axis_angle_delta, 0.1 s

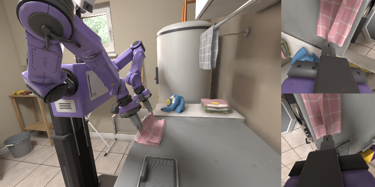R 372 -114 928, 42 -1 -91, 91 -2 42, 2. L 393 91 928, 42 -1 -91, -91 2 -42, 2. Base. Camera 508 -629 1222, -22 94 -25, 98 21 -6

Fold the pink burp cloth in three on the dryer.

right position: 0.0 0.0 -0.1; rotation: -0.99 -0.16 0.01 0.1; gripper: 0.5
left position: 0.0 0.0 -0.1; gripper: 0.4
base: 0.0 0.0 0.0
